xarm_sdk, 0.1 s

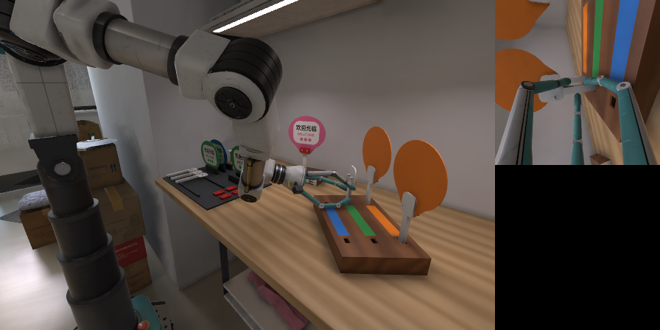R 640 -499 906, 69 -67 -28, 20 54 -82, 32, tips 0 -22 199, 19 11 199, -20 12 200. Base. Camera 5 -786 1209, 61 73 -31, 76 -65 -4
arm.set_servo_cartesian([639.9, -499.0, 905.9, -108.8, 30.3, -143.9])
arm.set_gripper_position(154)
arm.move_thumb(0.0, -22.1, 199.1)
arm.move_index(19.0, 10.7, 199.1)
arm.move_middle(-19.7, 11.6, 199.9)
base.move(0.0, 0.0, 0.0)

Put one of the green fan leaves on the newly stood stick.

arm.set_servo_cartesian([624.6, -484.1, 914.1, -108.7, 30.3, -143.9])
arm.set_gripper_position(148)
arm.move_thumb(0.0, -20.2, 199.1)
arm.move_index(17.0, 9.7, 199.1)
arm.move_middle(-16.7, 9.6, 198.9)
